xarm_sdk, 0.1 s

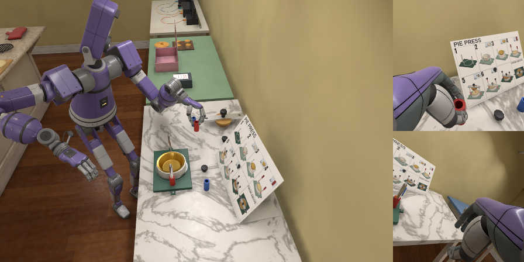R 452 -356 1068, 42 6 -91, 90 12 42, 40, tips 15 20 124, 21 74 126, 4 74 125, -13 74 121. L 565 195 1049, 37 -34 -86, -73 -68 -5, 20, tips 15 -28 124, 21 -62 126, 4 -64 125, -13 -56 122. Base. Camera 1238 -618 1920, -48 58 -66, 77 63 -1
right.set_servo_cartesian([452.2, -356.5, 1068.2, 155.0, 0.1, 97.8])
right.set_gripper_position(351)
right.move_thumb(14.8, 19.5, 124.4)
right.move_index(21.2, 74.2, 125.7)
right.move_middle(3.5, 74.1, 125.3)
right.move_ring(-12.6, 74.4, 121.5)
left.set_servo_cartesian([565.2, 194.5, 1048.8, -176.8, -30.4, -48.8])
left.set_gripper_position(176)
left.move_thumb(15.1, -28.2, 124.0)
left.move_index(21.2, -62.1, 125.5)
left.move_middle(3.6, -64.1, 125.1)
left.move_ring(-12.7, -56.3, 121.9)
base.move(0.0, 0.0, 0.0)

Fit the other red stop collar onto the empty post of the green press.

right.set_servo_cartesian([452.1, -356.5, 1068.2, 155.0, 0.1, 97.8])
right.set_gripper_position(350)
right.move_thumb(15.0, 19.3, 124.4)
right.move_index(21.1, 73.5, 125.7)
right.move_middle(3.6, 74.2, 125.3)
right.move_ring(-12.6, 74.2, 121.4)
left.set_servo_cartesian([531.0, 152.8, 1067.3, -177.0, -30.1, -52.6])
left.set_gripper_position(48)
left.move_thumb(16.8, -39.1, 121.1)
left.move_index(20.7, -54.2, 123.0)
left.move_middle(3.8, -61.5, 124.2)
base.move(-0.1, 0.0, 0.0)
